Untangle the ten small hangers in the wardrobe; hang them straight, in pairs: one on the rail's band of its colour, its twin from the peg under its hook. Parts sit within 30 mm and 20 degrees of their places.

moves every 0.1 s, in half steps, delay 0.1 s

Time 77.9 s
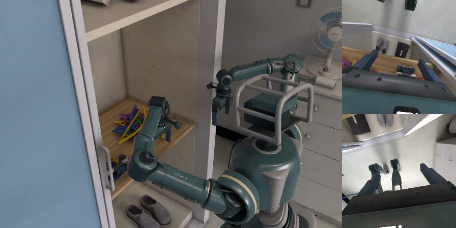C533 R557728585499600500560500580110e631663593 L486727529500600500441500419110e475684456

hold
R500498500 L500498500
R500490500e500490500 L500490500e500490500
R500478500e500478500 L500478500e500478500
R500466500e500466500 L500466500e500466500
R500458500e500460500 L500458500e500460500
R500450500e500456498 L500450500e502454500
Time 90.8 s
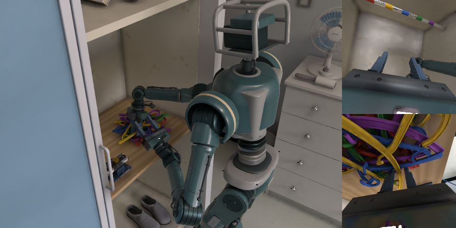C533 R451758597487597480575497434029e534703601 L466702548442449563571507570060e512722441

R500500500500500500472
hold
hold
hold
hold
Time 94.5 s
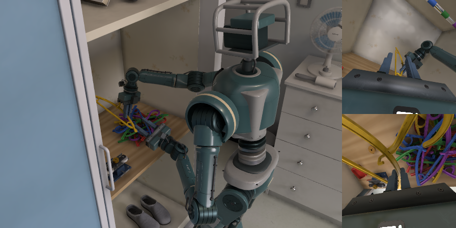C533 R441732597480597485553524581010e528688606 L464707549423471557563470571036e525728446

R479476492527408523500 L497510493512502478500
R477478492527410523500 L497508491512502478500
R477478490527410523500 L500508490512502478500
R478478488527410523500 L502508490514504478500
R478482488526410525500 L502508488514504478500
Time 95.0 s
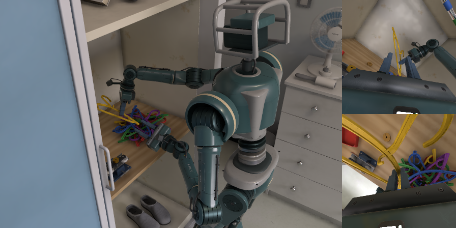C533 R436726595472595489472503596010e526684605 L463709547419482556557451566036e529728446

R476484486528410525500e495486505 L502506486513504480500
R474486484530410525500 L505506485515504480500
R474486484530414525500 L505506485515506480500
R477490482526422525500 L505504485515506480500
R480492485523434522500 L504502487513504484500
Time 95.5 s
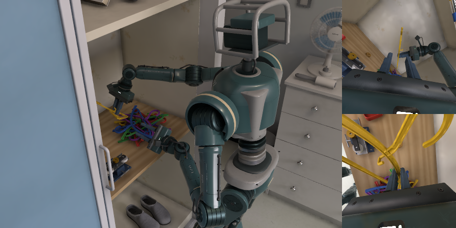C533 R429722591462592488416471545010e525681605 L464711544419490558549433556036e531725441

R486494488515452517500 L506502491508504489500
R491498492511472510500 L503502492505502493500
R494500497505486505500
hold
R500498500500498500500
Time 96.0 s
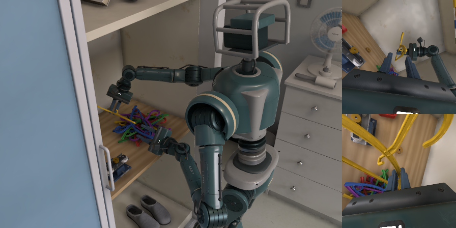C533 R427722589457589485410459513010e525681605 L465711542420493559544426551036e532723438

hold
hold
hold
L492494511
L484488524498500498500
L471482540496500497500
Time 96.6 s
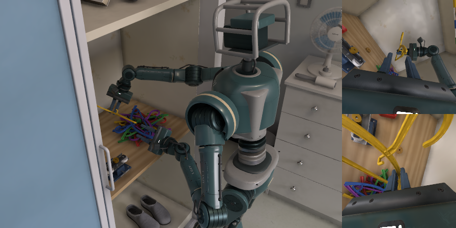C533 R427721589457589485410459513010e525681605 L464711542420493559544426551036e531723439

L459478550494500497500
L451482551496500497500
L450490542
L463498530
L477498516500500500464
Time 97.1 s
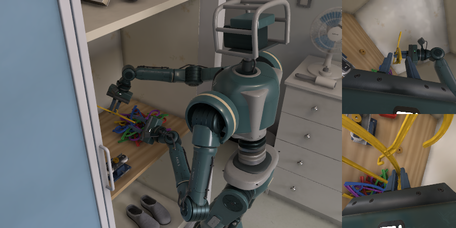C533 R427721589457589485410459513010e525681605 L454707553419496559542426553036e517730452

L489500506
L496500501
hold
hold
hold
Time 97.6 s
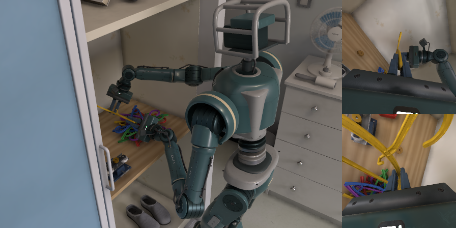C533 R427721589457589485410459513010e525681605 L451707556419496558542426553006e514731455

R500502500500500500510
hold
hold
hold
R500498500500500500508
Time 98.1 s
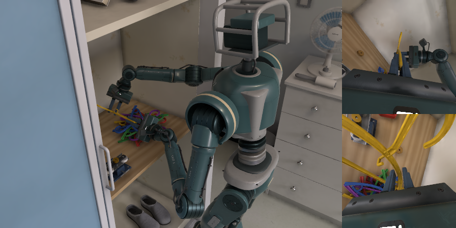C533 R427722589457589485410459513020e525681605 L451707556419496559542426553005e514731455

R502494502
R505488505
R513478510
R518470513502502498500 L500498498497500504500
R523474522507514495500 L497484493489500520500
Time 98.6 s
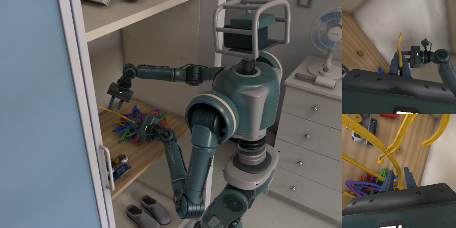C533 R428719590457589485410459513028e526681607 L451707556419496559542426553005e514731455

R523486530511532492500 L496464487479498539500
R521512534514554490500 L494440489474496557500
R519536532513572492500 L495422493475492565500
R518550527508584499500 L496412499484490560500e469494505
R518552525502590511500 L501410504494490550500
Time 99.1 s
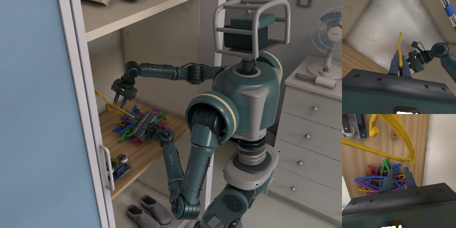C533 R433719597461592508417461541028e527682610 L450695554422476558562456565005e510728452

R518552523495590519500 L503408507500490538500
R519550517486590524500 L503410505505488531500
R520548513479588529500e520546499 L502410498506486525500
R520546511475586530500 L501412494505486521500
R523546510471586528500 L498412488501486516500
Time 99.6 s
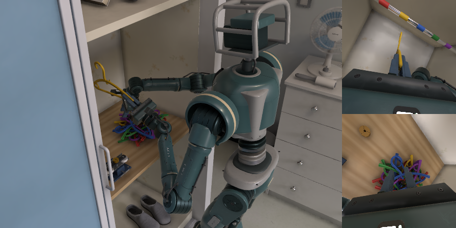C533 R438731602462587531479459589028e531693608 L450672554429451550566479572005e503729460

R527546509469588525500 L493414483497484516500
R529546509472588520500 L489416478491484515500
R531544509476586512500 L487418478489488516500
R529540509483578503500 L489426480488494514500
R525534508492566497500 L488440484488498510500
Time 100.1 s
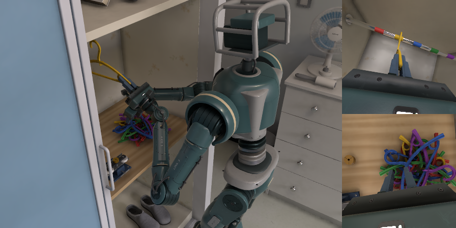C533 R445743604470588537555485582028e534703603 L449650550431442543558491581005e491725465

R517522507499546496500 L493460493493502507500
R512512504501528496500 L494478497495502503500
R506506503500514498500 L498490500498502502500
hold
hold
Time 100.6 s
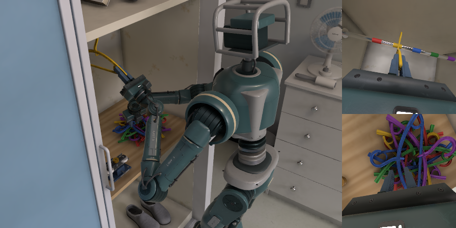C533 R449749606486590542581486556028e531701596 L447640548434441547558500581005e482717462

R500500502500500500500
hold
R500500500
L498498500
R500502502 L493492503
R497508504502502500500 L485486508500498500500
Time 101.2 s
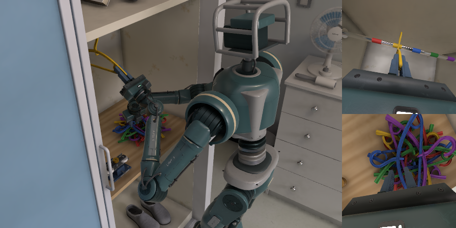C533 R449749606487590542582486556028e531700596 L447640548434441547559500581005e482717462

R496518510502504500500 L470488519
R494524511502506500500 L459496528498498500500
R496528512502504500500 L461514528
R497526508502502500500 L468532521
R499522506502502500500 L482546513
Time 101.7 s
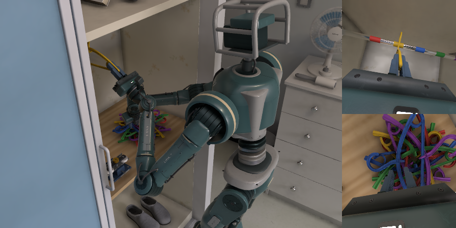C533 R448754609488589544583485553028e529699594 L439640553434441547557501582005e478716467

R499518504 L489552508
R500512500 L495548503
R502508498 L498536500
hold
R500506502 L495514503
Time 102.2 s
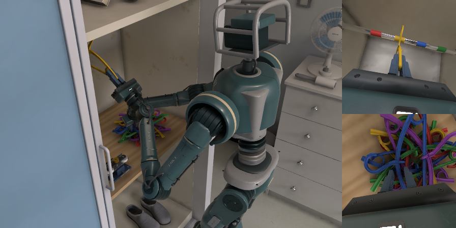C533 R448757609488588545584485552028e529699592 L437648554435439546557501582006e485722468

hold
R500506502498500500472 L496508501497500493518
hold
hold
hold
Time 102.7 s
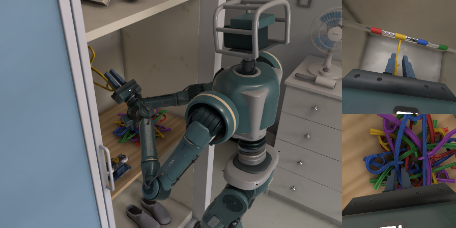C533 R448757609488589544584485552011e529698592 L436649555434441547557500582023e485722467

R502502500
L500500500500500500500
R504498501 L504504499500500500512
R508490501 L511510492
R515474505 L523520484
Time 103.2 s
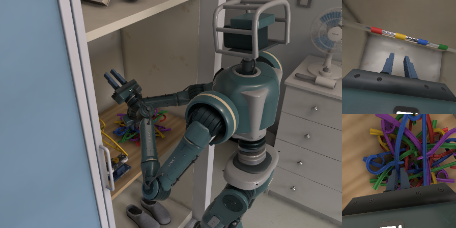C533 R448757609488589544584485553010e529699593 L437649554433442547557500582031e485721467

R525458506 L534530475
R525456506502500498500e522514538 L537532474
R522466504e514508527 L530526479
R512478502 L516516486
L507506495
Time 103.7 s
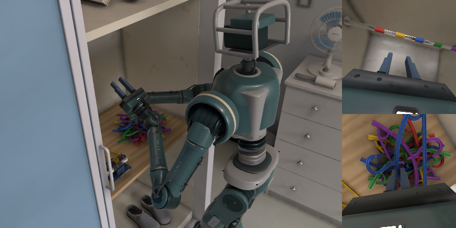C533 R454748610488589545584485552010e534703601 L445656549434442547558500582035e493725460

hold
hold
hold
hold
R494492497499502506500 L502512502505500497500
R487482494498506512500 L506526503510502491500
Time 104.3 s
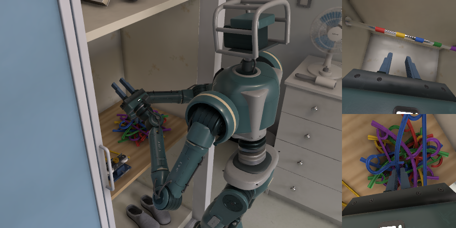C533 R454747610488589545584485552010e534704601 L445656549433442547558500582035e495725459

R475466490494510523500 L513552506519508483500e547528512
R464450482488512535500 L521572506526512476500e565530509
R456434474481512543500 L530596505536518467500e581530501
R453422468476508549500 L538608504541524458500
R455414456472502548500 L542616505543530450500
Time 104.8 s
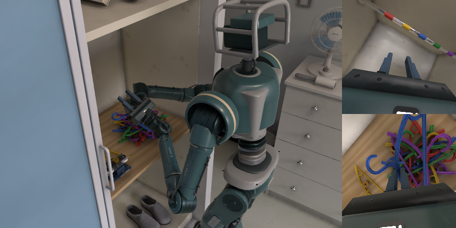C533 R446735606467587537588514545010e535705602 L450674550426447542563470572035e508731461

R461410443470494546500 L546614506543534446500
R469406428472490536500 L547610510544536444500
R477408417477486527500e488492484 L544602515541536446500
R485422418485488516500 L537580522534532453500
R494440428493490507500e480476487 L527560523527524462500
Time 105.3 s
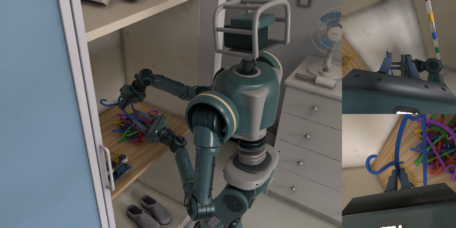C533 R438712588438577514574552542010e536706600 L462702552420468550552421533035e524732454

R498460449496492501500e482476497 L517536519516516474500
R499476467e487480504 L510520514509510485500
R500492486 L505508509503506492500
R501498494
R500500498
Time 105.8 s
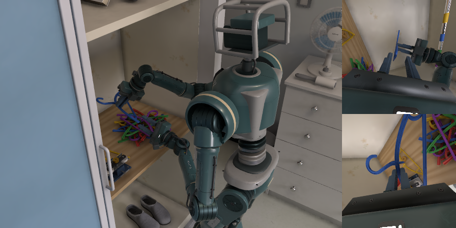C533 R437704578437577509572554544010e532701599 L465709556421476556540410519035e526732453

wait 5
R500498502
hold
hold
hold
L493502505502500498500
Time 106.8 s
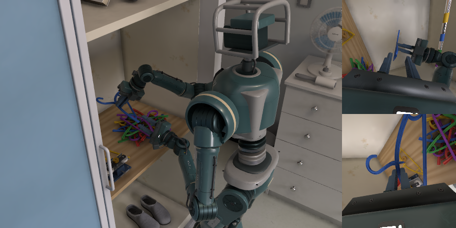C533 R437704578437577509572554544010e532701599 L465709556421476556540410519035e526732453

L482504511505498497500
L466502523
L457500529502498498500
L454494531502500498500
L461492526e468506531
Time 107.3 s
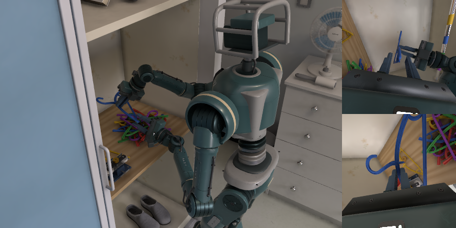C533 R437704578437577509572554544010e532701599 L458709561420476555538409517035e523734459

L473492518
L484496512500500500464
L493498505
L498498502
hold
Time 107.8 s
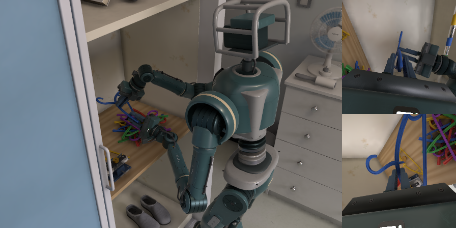C533 R437704578437577509572554544010e532701599 L452708565420476555538409516017e518735464

hold
hold
R500500500500500500510
hold
hold
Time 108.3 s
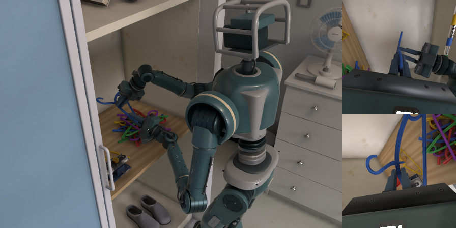C533 R437704578437577509572554544018e532701599 L452708565420476555538409516005e518735465

hold
R500500500500500500508
R504494501
R508488499
R514476500
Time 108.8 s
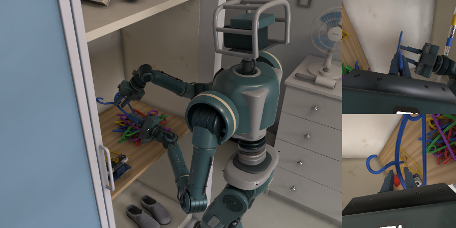C533 R438703578437577509572554544028e532701599 L452708564420476555538409516005e518735464

R524468500498502502500 L498498498498498502500
R550476494487512508500 L484486489490492513500
R576494484473526514500 L469468481479486527500
R596524483464534520500 L463450478471482540500
R607546491464538524500e603608491 L466434482466478545500
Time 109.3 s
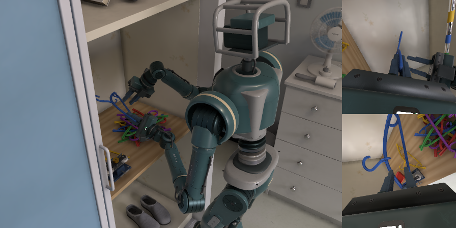C533 R450698576432573507571564528028e536707599 L448704562420471552548417528005e516735464

R610562508475532526500e625604502 L483420491466476545500
R607564526490524523500e637586517 L500410500469476543500
R601564551510512516500e638560539 L521402508469476540500
R593560572527504509500e634534563 L536394514472478536500
R584556593540496501500e624508581 L547388520474480534500
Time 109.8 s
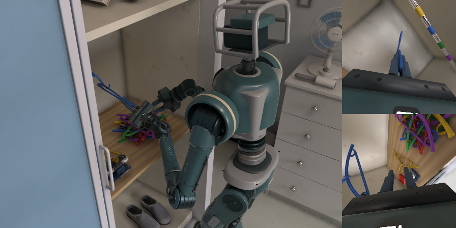C533 R477713583421559514560579507028e567730601 L448681561423455546564451560005e508733468

R574550603548492494500e615484590 L551386521474480534500
R567544612549490488500e606466593 L551384523472480532500
R563542612545490483500e601454586 L547384524473482528500
R558538601533492485500e594450570 L538394527475486526500
R551532583518494489500e584450554 L530412525476490522500
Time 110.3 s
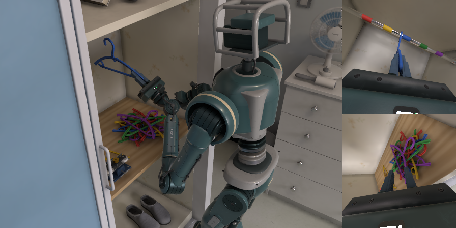C533 R496726610424556531564564541028e597726623 L460652567429445544561484578005e499732484

R537524557507498493500e561462534 L519440519483494515500
R525514534 L510462514489498508500
R512508514 L503482507495500505500
R505502507 L500492502
hold
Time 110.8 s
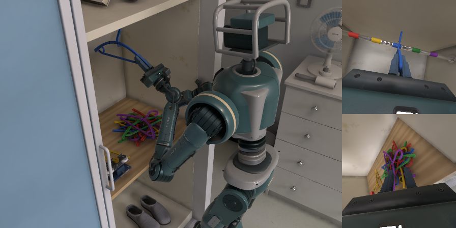C533 R503731621425558533566560546028e612717631 L464640571433443548559500581005e489726495

hold
hold
L493496503
L487492506
L476484512500500502500
L466482519
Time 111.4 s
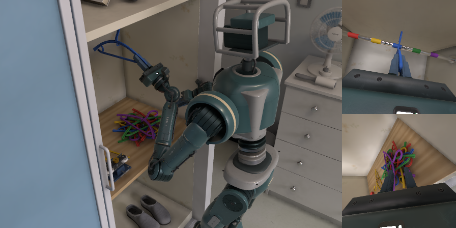C533 R503731621425558533566559546028e612717631 L462639571434443548559499581005e488725495

L460480522500500502500
L460484524500498502500
L459496526
L463508526
L470524521
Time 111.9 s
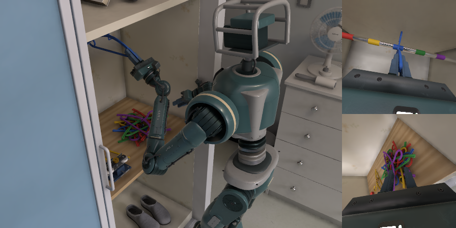C533 R503731621425558533566559546028e612717631 L453635577434442548558501581005e482721499

L472536520
L473548518
L480546513
L489532506
L496520501
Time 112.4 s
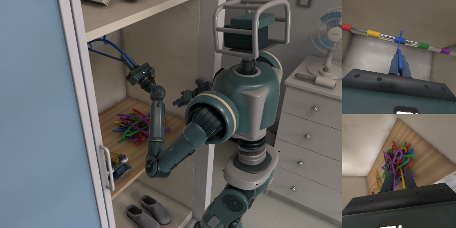C533 R503731621425558533566559546028e612717631 L448644580435441547558501581005e486724497

L500510500
hold
hold
hold
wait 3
L502500498
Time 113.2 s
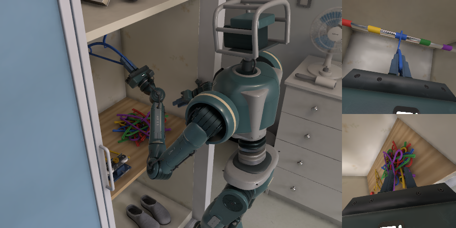C533 R503731621425558533566559546028e612717631 L447646581434442548558501581005e487725496

hold
hold
hold
L498500500500500500519
hold
hold
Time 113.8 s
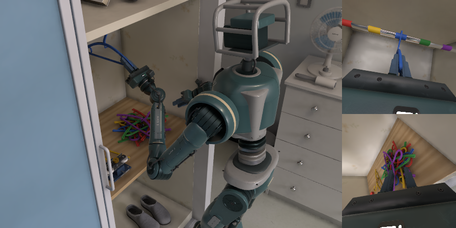C533 R503731621425558533566559546028e612717631 L447646580434442548558501581008e487725496

hold
hold
hold
L505502497500500500512
L511508492
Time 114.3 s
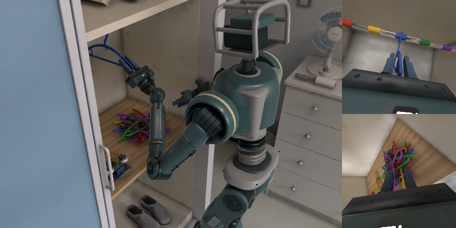C533 R503731621425558533566559546028e612717631 L447646580434442548558501581024e487725496

L523520484
L534532475
L537532474
L530524479
L518514487
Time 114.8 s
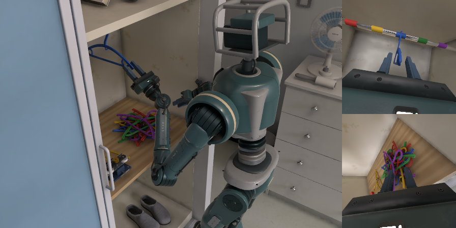C533 R503731621425558533566559546028e612717631 L454652576434442548558501581036e492729490

L507508495
hold
hold
hold
hold
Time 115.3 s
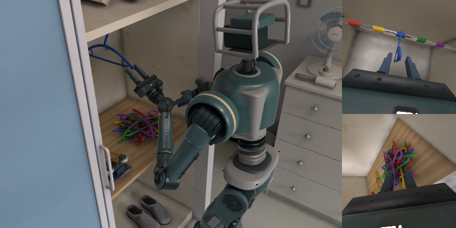C533 R503731621425558533566559546028e612717631 L456654574434442548558501581036e494730488

R501502496492502501500 L502502498
R501504492482506501500 L505508497500500498500
R503506484467514503500 L509516493501502494500
R504508478453522504500 L515524492504502490500
R499510469439534504500 L522532491504502488500
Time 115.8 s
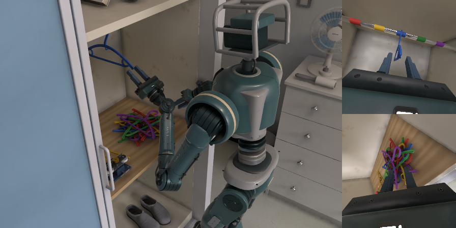C533 R503732619427562528568567530028e612718630 L457656573433443548559499581036e496731487

R493512466430544505500e471544453 L530536493505504485500
R482510465430554505500 L535536496505506483500
R469506467433560503500 L538538502505508483500
R450498470438566506500 L541540511503508482500
R435490475448568510500 L542542517503510480500
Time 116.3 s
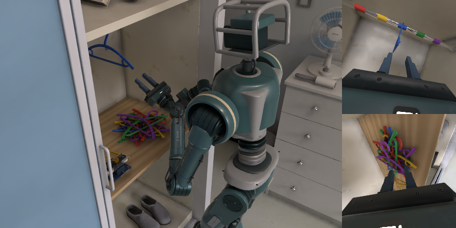C533 R499734610434573518561567457028e602730616 L466666572428451549562487578036e506735485

R426482480458562511500e398520420 L535542522503512482500
R425478486467550513500 L525540522504514487500
R442482493480532511500 L513530518501510492500
R466488496489518508500 L504520511501506494500
R486492500 L501508506
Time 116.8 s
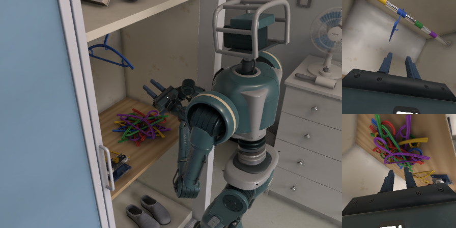C533 R482729607436573524528551419028e578735597 L472675577427459555566478571036e513737484

R494496501498502502500 L499504504
hold
R498500500 L500500500
hold
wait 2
B500503500
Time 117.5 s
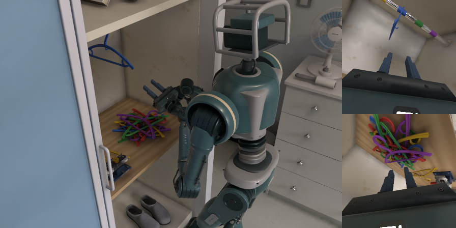C533 R480728607435572524525550417028e576735596 L472676578427460556567477571036e514737484

B500507500
B500511500
B500516500
B500521500
B500525500
